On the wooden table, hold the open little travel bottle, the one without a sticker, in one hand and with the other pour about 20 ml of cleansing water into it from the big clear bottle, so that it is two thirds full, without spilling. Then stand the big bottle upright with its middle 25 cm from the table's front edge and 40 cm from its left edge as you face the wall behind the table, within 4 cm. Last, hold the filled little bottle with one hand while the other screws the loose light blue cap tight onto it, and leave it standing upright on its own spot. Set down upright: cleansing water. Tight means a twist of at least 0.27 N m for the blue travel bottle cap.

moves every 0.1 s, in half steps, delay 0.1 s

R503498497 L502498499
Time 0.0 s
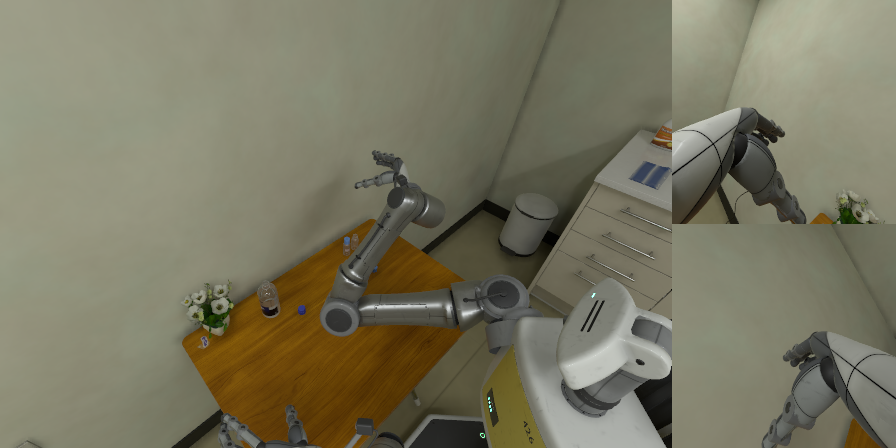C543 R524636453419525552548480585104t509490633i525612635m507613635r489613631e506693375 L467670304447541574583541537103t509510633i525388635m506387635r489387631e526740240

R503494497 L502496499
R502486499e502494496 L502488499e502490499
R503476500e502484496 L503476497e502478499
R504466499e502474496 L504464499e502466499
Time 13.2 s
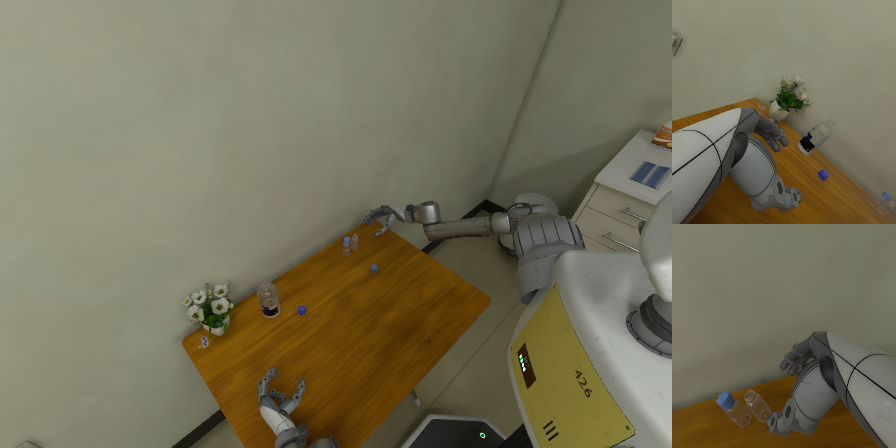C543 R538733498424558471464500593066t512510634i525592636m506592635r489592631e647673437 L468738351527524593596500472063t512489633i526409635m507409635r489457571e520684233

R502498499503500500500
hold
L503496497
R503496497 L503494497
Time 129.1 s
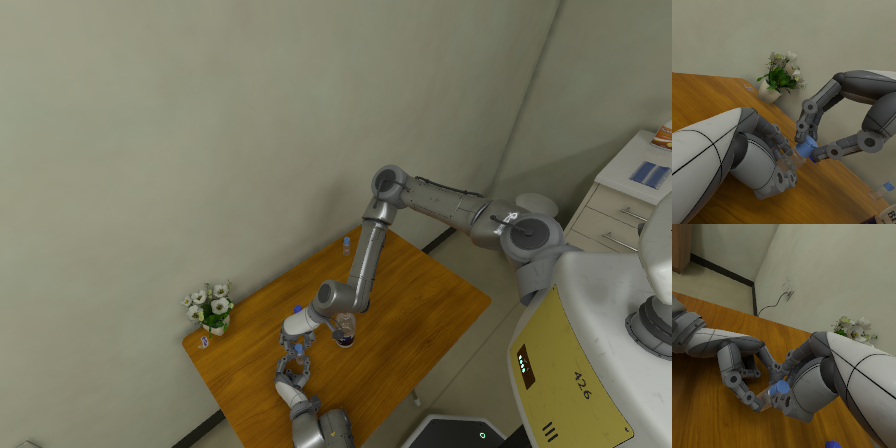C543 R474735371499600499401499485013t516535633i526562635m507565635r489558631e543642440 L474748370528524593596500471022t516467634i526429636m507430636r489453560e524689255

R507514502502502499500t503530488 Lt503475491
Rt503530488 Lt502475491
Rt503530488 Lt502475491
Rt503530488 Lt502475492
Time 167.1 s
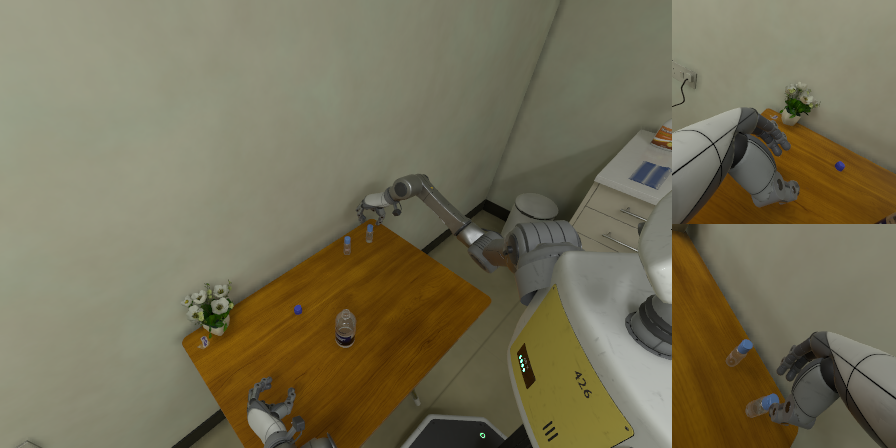C543 R536724497500599511408496540042t514522634i526579635m506580635r489544571e621695428 L465726339524552582596500472046t514480634i525419635m507418635r489456571e539700226

R506502516489510499500
R504500507
R503498503500502500500
hold
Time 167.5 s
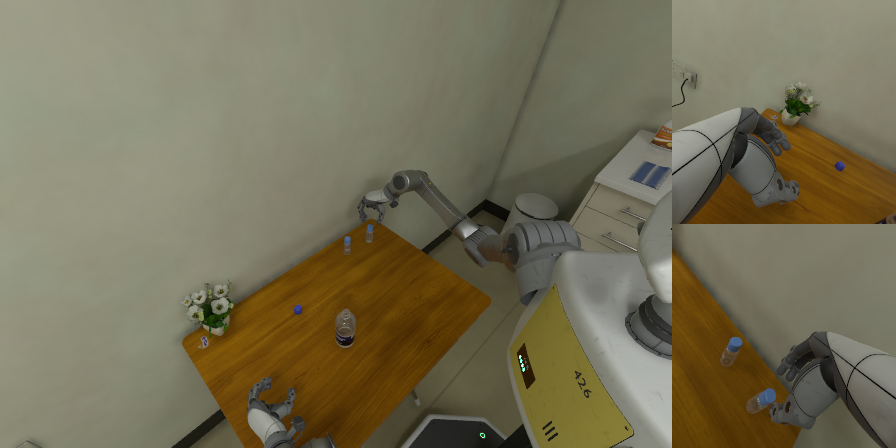C543 R537725501501600500412501547042t514522634i526579635m506580635r489544571e617693431 L465726339524552582596500472046t514480634i525419635m507418635r489456571e539700226

R503496497
R503498497t500501500i500498500m500499500
R502510499i500499500
R502524499t500507499i500497499m500497499r500500499
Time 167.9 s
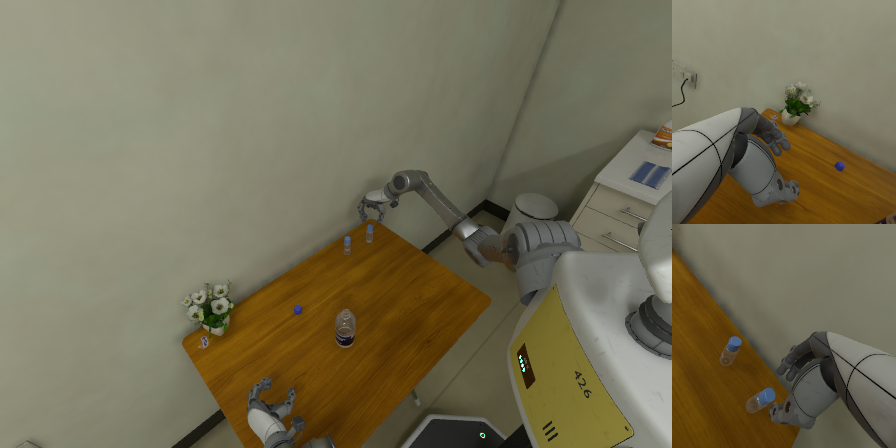C543 R537725501501600500412500547042t514522634i526579635m506580635r489544571e617693431 L465726339524552582596500472046t514480634i525419635m507418635r489456571e539700226

R503536500t500502500i500498500m500498500r501500500
R503542500500500503500t500504500i500498500m500498500
R502538499t500499501i500501501m500500501r500500501
R502528499t500499500i500501500m500499500
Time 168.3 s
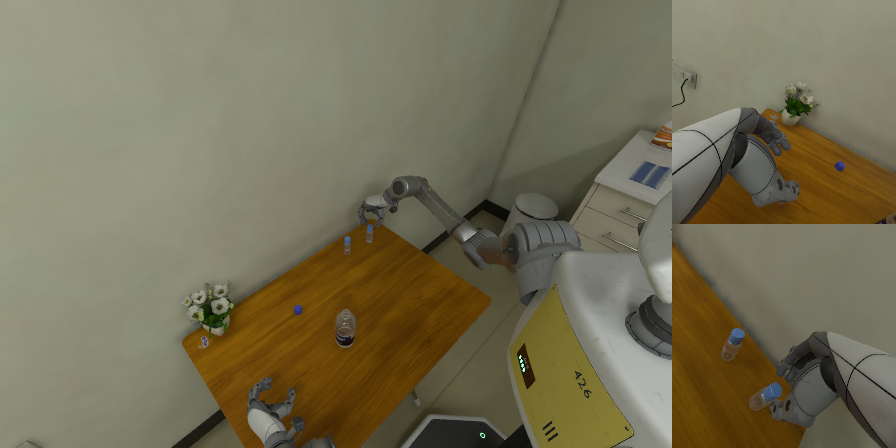C543 R537732501500600500412500547035t514526634i526576635m506577635r490544571e617695429 L465726339524552582596500472046t514480634i525419635m507418635r489456571e539700226

R502514499
hold
hold
Ri500499500
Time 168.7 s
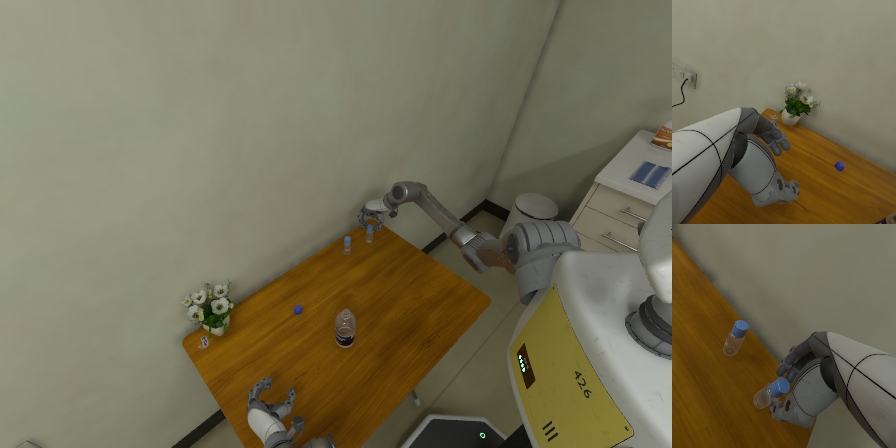C543 R537737502500600500412500547036t514525634i526577635m506577635r489544572e616696428 L465726339524552582596500472046t514480634i525419635m507418635r489456571e539700226

Rt500501500m500499500
Rt501504500i500496500m500496500
Ri500495500m500496500
Rt501504500m500495500
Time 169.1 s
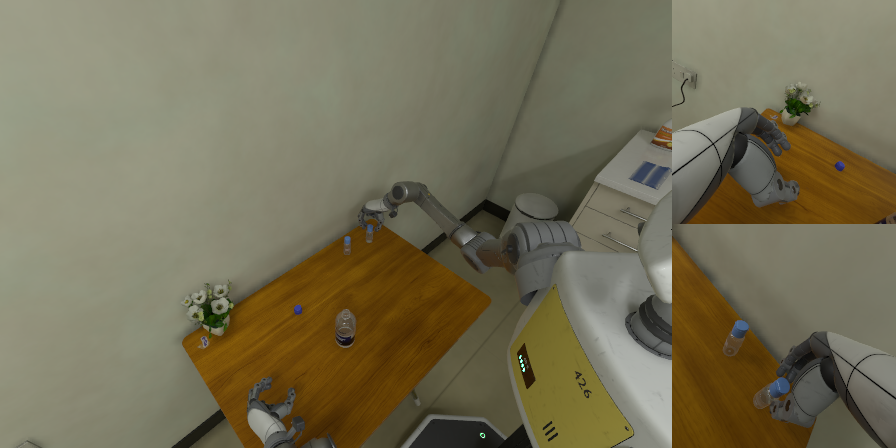C543 R537737502499600500412499547035t514525634i526576635m506576635r489544572e616696428 L465726339524552582596500472046t514480634i525419635m507418635r489456571e539700226

Rt501503500i500495500m500495500
Rt500503500i500495500m500496500
Rt500503500i500495500m500495500
Rt501503500i500495500m500495500
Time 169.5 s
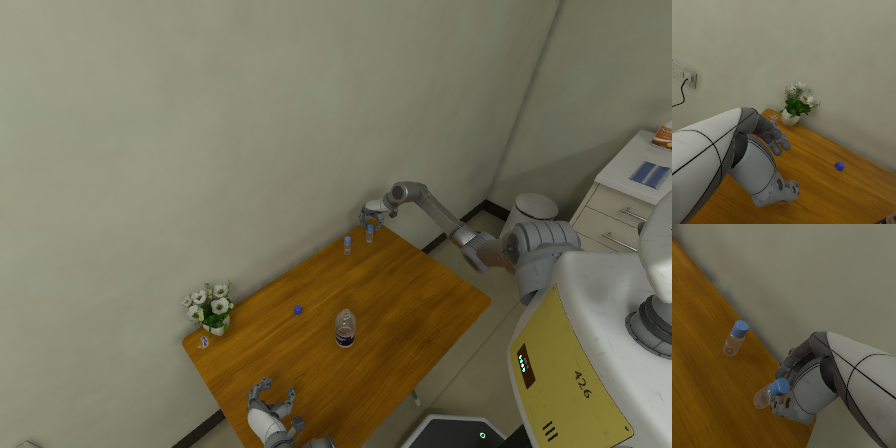C543 R537737502499600500412499547024t515530634i526570635m506569635r489544572e616696428 L465726339524552582596500472046t514480634i525419635m507418635r489456571e539700226

Rt500499500i500499500m500495500
Rm500495500
Ri500501500m500495500
Rt500504499i499498499m500500499
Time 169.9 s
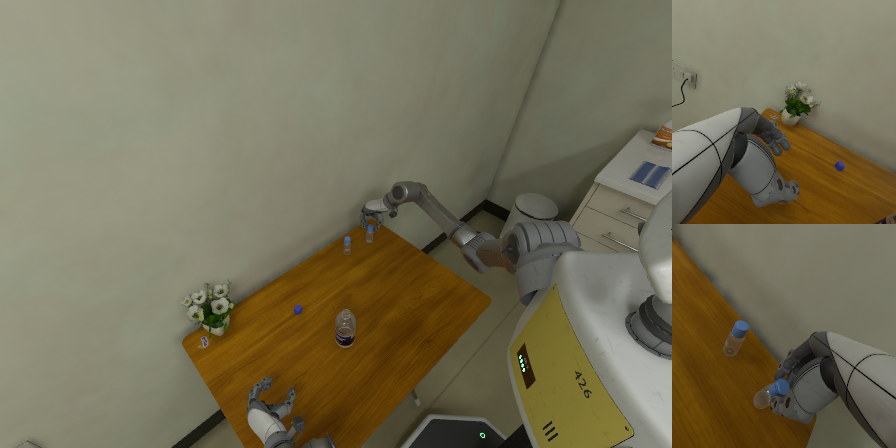C543 R537737502499600500412499547019t515530634i526567636m506564635r489544572e616696428 L465726339524552582596500472046t514480634i525419635m507418635r489456571e539700226

Rt501510498i499495499m500499499r500500498
Rt501511498m500498498r500500497
R502496499t501510498i499495499m500496498r500500497
R499486496t501511498i499493498m500495498r500500497
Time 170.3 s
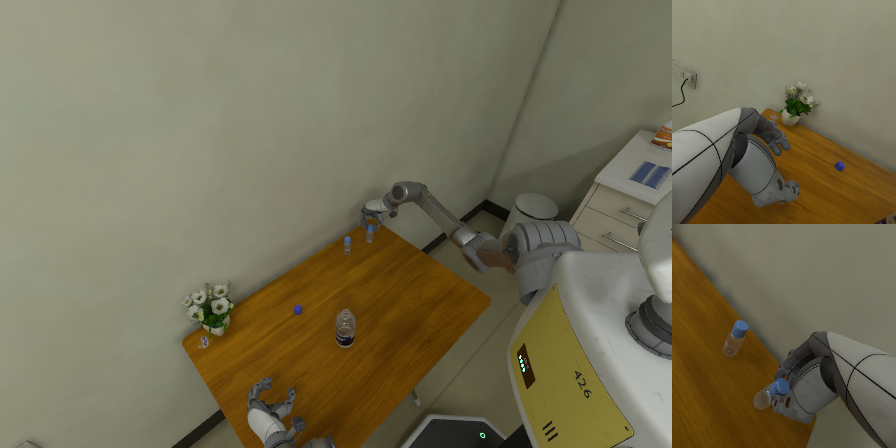C543 R537737502499600500412499547017t516532634i526567636m506563635r489544570e616696428 L465726339524552582596500472046t514480634i525419635m507418635r489456571e539700226

R492476491t501511497i499492498m500495498r500500497
R477478483t501512497i499491498m500494498r500500497
R464486473t501513497r500500497
R457494469t501513497r500501497
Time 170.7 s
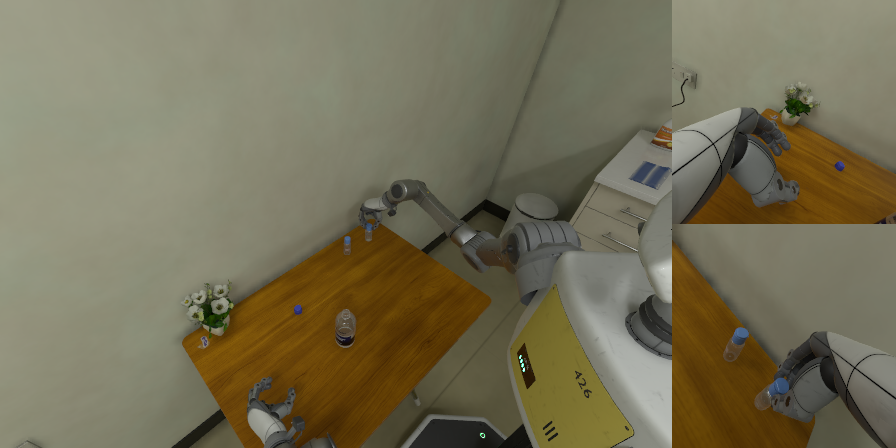C543 R534734500499600500412499547015t516533634i526566636m507562635r489544566e615696429 L465726339524552582596500472046t514480634i525419635m507418635r489456571e539700226

R455496470t501513497i498492497r500501497
R464500473t501513496r500501497
R472502480t501513496
R483506486t501513496r500501498
